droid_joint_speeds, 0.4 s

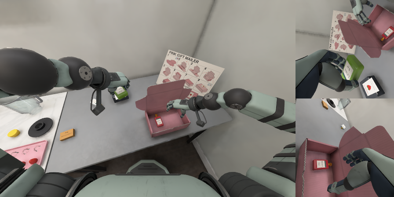R joints 113 68 73 133 45 -4 -82, 399 -149 977, 4 7 -100, 49 87 8, 68, tips 12 -1 105, 17 79 106, 3 80 106, -11 80 102. L joints 150 44 76 133 63 -10 -55, 410 117 1150, 34 24 -91, -59 81 0, 41, tips 12 -11 105, 17 -64 105, 4 -64 105, -11 -61 102. Torso joints 726. Base. Head 0 52. Camera 128 0 1452, 61 0 -79, 0 -100 0

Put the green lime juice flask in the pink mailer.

[0.00, 0.00, 0.00, 0.00, 0.00, 0.00, 0.01, 0.15, 0.000, 0.000, 0.000, 0.000, 0.000, 0.000, 0.000, 0.000, 0.000, 0.000, 0.000, 0.000, -0.19, -0.69, 0.12, -0.11, -0.23, 0.25, 0.35, 0.68, 0.000, 0.000, 0.000, 0.000, 0.000, 0.000, 0.000, 0.000, 0.000, 0.000, 0.000, 0.000, -0.002, 0.000, 0.000, 0.000, 0.00, 0.00]
